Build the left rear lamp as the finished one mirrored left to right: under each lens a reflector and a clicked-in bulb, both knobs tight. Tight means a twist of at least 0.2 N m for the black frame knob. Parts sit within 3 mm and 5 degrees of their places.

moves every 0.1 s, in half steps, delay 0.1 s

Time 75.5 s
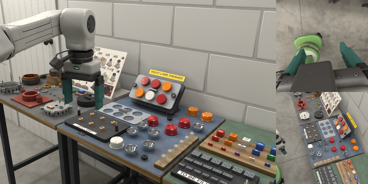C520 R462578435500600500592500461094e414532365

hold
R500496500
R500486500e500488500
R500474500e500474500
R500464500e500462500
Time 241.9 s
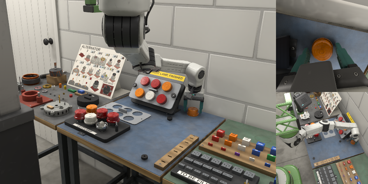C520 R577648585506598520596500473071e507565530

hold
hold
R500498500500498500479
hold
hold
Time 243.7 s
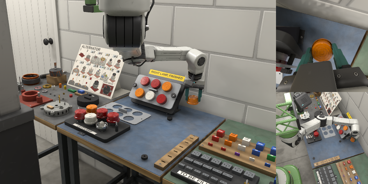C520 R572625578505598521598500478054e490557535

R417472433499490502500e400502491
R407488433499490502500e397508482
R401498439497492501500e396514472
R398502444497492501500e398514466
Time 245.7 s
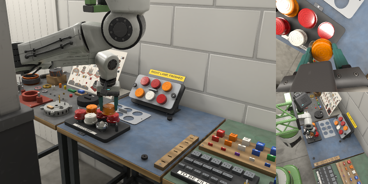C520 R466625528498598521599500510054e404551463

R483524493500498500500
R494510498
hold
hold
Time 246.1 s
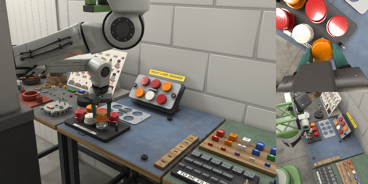C520 R462629526498598521599500512054e403552460

hold
R503510499
R503520499
R500530500
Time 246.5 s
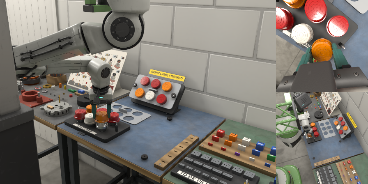C520 R462632526498598521599500512054e404554460

R499532502
R500528500
R501520498
R498510499
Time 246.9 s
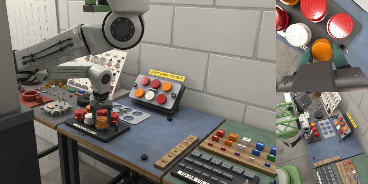C520 R462637526498598521599500512054e405556460

hold
R500500500
hold
R500500500500500500510
R500500500500500500509
hold
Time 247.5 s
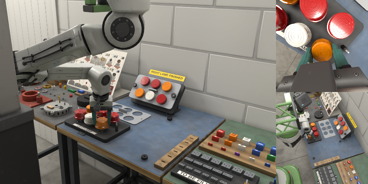C520 R462638526498598521599500512054e405557460

hold
hold
hold
R500496500
R500482500
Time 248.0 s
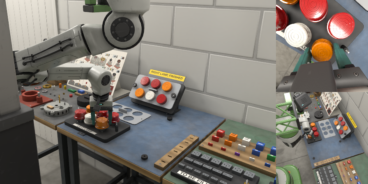C520 R462638526498598521599500512063e405557460

R502466504
R507446522497510501500
R516438544494520501508
R524460572492528502500
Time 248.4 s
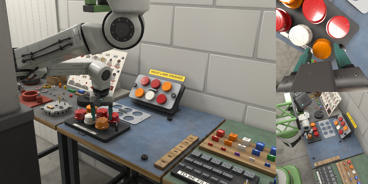C520 R463629529498598520600500507063e404551466

R533488592491532503500
R536506601491536503500e538488617
R535510603492536502500e545488609
R535510603492534502500
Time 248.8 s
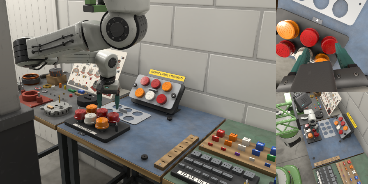C520 R470627549500599513598502482071e412548491

R534512600492534502500
R534518600492536502500
R533524599492536502500
R530536588493534503500
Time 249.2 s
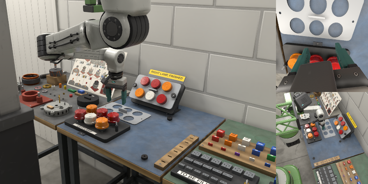C520 R478630571502600505590501457071e427550510

R524546572493530503500
R515544546496522502500
R506532523498514503500
R500518507e513502509
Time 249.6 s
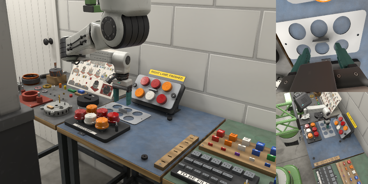C520 R483639584501600500580500440071e439554519

R499506502
hold
hold
R498510499
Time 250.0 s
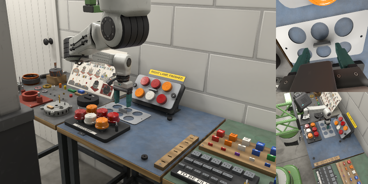C520 R483640585500600500579500439071e440554520

R498522499
R500536500500502500500
R501542498
R501536498
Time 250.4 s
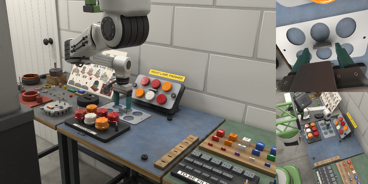C520 R482646585500600500579500439071e442558519

R500522500
R500510500
hold
hold
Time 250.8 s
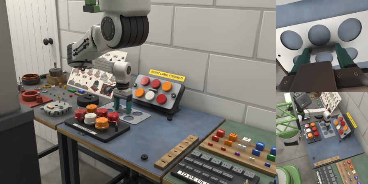C520 R483650585500600500579500439071e443560519

R500498500500500500460
R500498500500500500460
R500500500500500500460
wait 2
R500498500500500500460
R498498499500500500490
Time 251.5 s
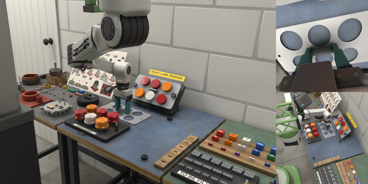C520 R483650585500600500579500439056e443560519

R498498499500500500490
R500488500500500500490
R500472500
R499444494e477466499
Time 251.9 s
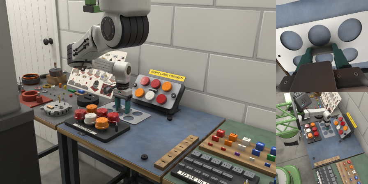C520 R483649585500600500579500438056e442558519

R499414487e463446497
R493406467
R484422434
R473450410
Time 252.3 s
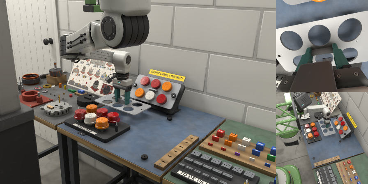C520 R481632579499600500579501438056e431548515

R465478397e427484430
R451498397498500499500e430490422
R432502407e432490414
R420502418e437490407
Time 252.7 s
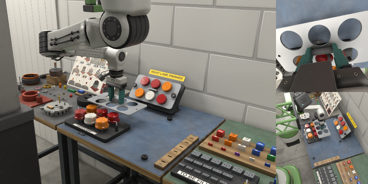C520 R472628559500600501579501438056e416545499

R416502432e448488412
R428502449e461490428
R448502466e476490453
R472502481
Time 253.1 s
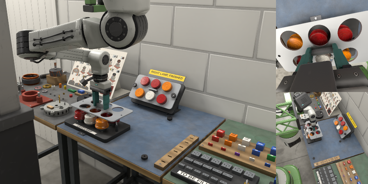C520 R456628546500600500579500438056e407543483

hold
hold
hold
hold
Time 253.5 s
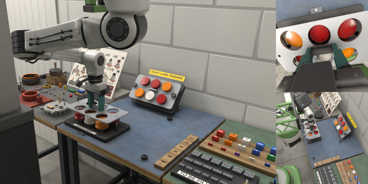C520 R454629544500600500579500438056e406543482

R500510500
R500522500
R501524498
R500520500
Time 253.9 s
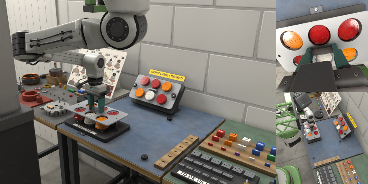C520 R454632544500600500579500438056e407545482

R500520500
R500520500
R501518498
R500514500
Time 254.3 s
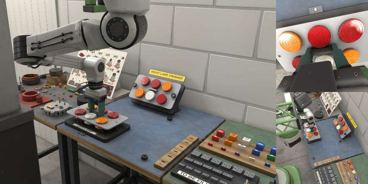C520 R454637544500600500579500439056e408548482

R500508500
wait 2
R500500500500500500510
R500500500500500500508
hold
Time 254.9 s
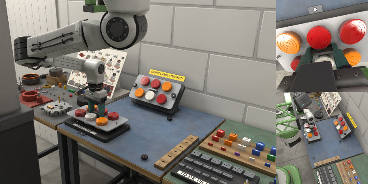C520 R454638544500600500579500438056e408549482

hold
R500498500
R500484500
R502466497
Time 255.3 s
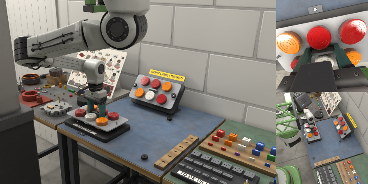C520 R454637544500600500579500438064e408548482

R511448483
R527442467500500500479
R547464445e490480486
R560494427e497498491
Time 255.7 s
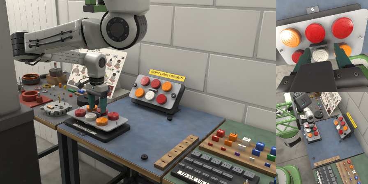C520 R458627539500600500579501438064e406543480

R569512418
R569518418
R569520418
R569520418
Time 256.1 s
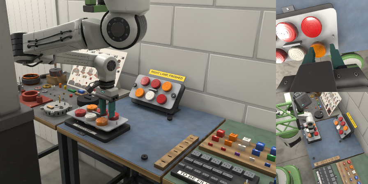C520 R472630522500600500579501438043e406548478

R569520418
R569520418
R569520418
R569518418
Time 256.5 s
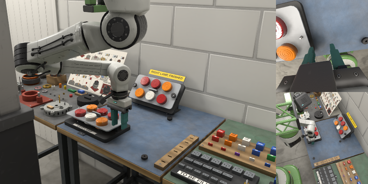C520 R487634505500600500579500438043e411559480

R568518420
R568520420
R564518425
R557516432
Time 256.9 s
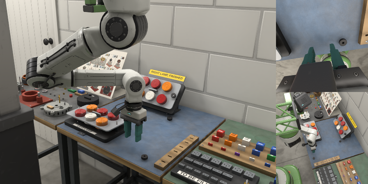C520 R501639487500600500579500438043e420573482

R542512448
R527508467
R513502484
hold
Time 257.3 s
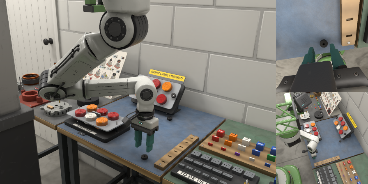C520 R509641478500600500579500438043e427580483

hold
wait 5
R500500500
R500502500
R500512500e497504491
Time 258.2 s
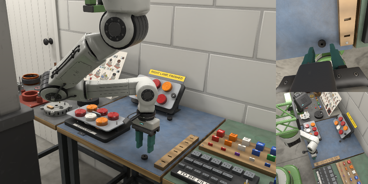C520 R509641478500600500579500438043e426580483

R498524499
R498538499
R498544499
R500536500
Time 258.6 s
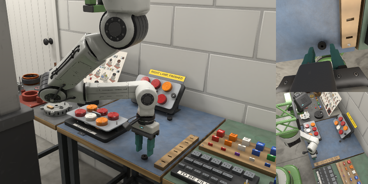C520 R509647478500600500579500439043e426581482

R501522498
R500510500
hold
hold
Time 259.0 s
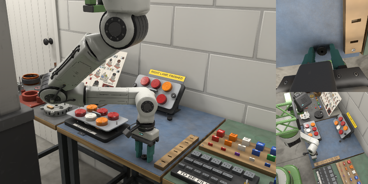C520 R509651477500600500579500438043e427581481

R500500500500500500460
R500500500500500500460
R500500500500500500460
R500498500500500500460
hold
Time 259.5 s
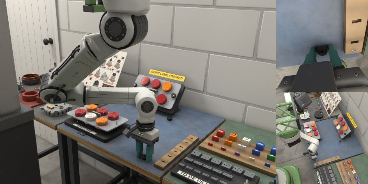C520 R509651478500600500579500438027e427581481

hold
R500496500
R500484500
R498468503500498500500
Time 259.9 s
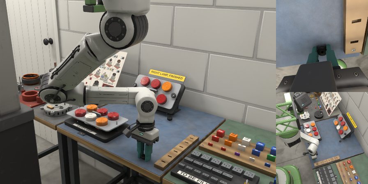C520 R509651478500600500579500438025e427581482

R488450518500490500500
R476440537500480500500e472478484
R463452555500472500500e466474472
R454468568500466500500
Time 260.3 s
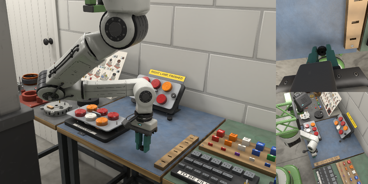C520 R506640483500600500585500447025e422577479

R452476576500464500500
R451476578500464500500
R449476577500464500500
R450476575502464501500
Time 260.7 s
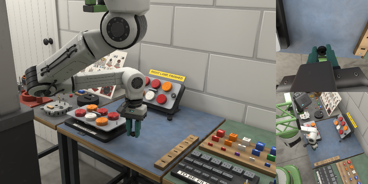C520 R495635499500600499596500471025e416571474

R450476575502464501500
R451476573500464500500
R452478572500466500500
R459480564502470501500
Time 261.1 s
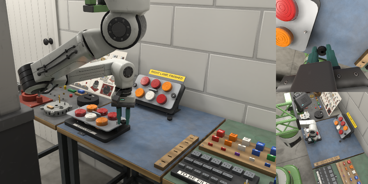C520 R485629515500600499600500497025e414569473

R471486548502478501500
R481490528500486500500
R491496513
hold
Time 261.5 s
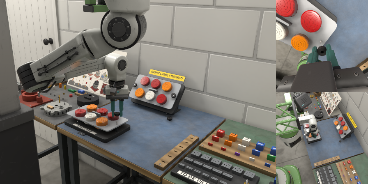C520 R479627524500600499599500512025e414568473

hold
hold
hold
R501516498
R501534498
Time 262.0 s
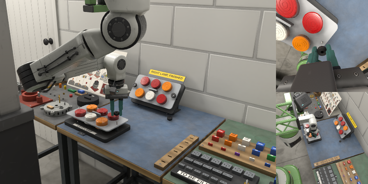C520 R479627524500600500599500512025e414569473

R501538498
R501534498
R501528498
R498520499
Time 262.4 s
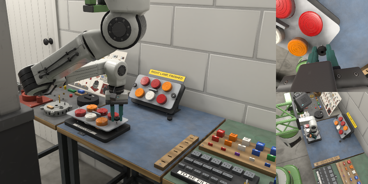C520 R479635524500600500599500512025e415571472

R500512500
hold
hold
R501502498500506500505
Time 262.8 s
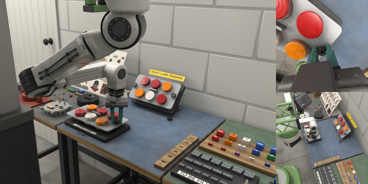C520 R479637524500600500599500512025e415572471

R501502498500542500500
R501502498500582500500
R501502498500602500500
R501502498500606500500
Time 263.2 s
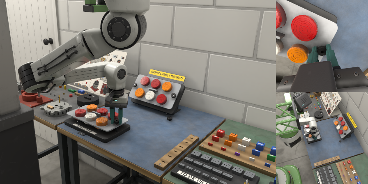C520 R479637524500600500596500473025e412564477

R501502498500606500500
R501502498500606500500
R501502498500608500500
R501502498500608500500
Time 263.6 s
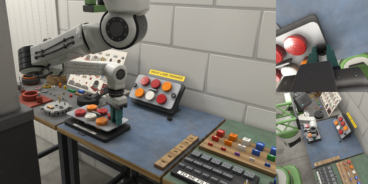C520 R479637524500600500550500413025e411552485

R502502497500606500500
R502502497500606500500
R502502497500606500500
R502502497500606500500
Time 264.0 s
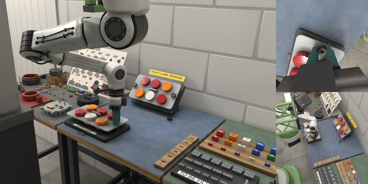C520 R479637524500600500475500403025e411541493

R502502497500608500500
R502502497500608500500
R501502496499606502500
R501502496499606502500
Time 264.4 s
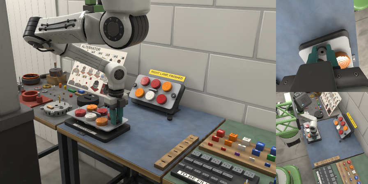C520 R479637525500600501414501449025e415531501

R501502496499606502500
R501502496499606502500e511478519
R501502496499606502500e506494509
R501502496499600502500e499500502
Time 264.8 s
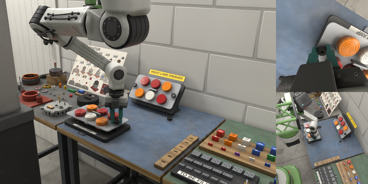C520 R479637525500600501403500524025e417526506

R501502496499564502500
R501502496500524500500
hold
hold
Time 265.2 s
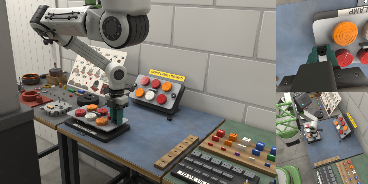C520 R479637525500600501418500558025e418526506

hold
R500500500500500500500
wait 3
R499500497499480502510
R501500496497456501507
R501500496498426499500
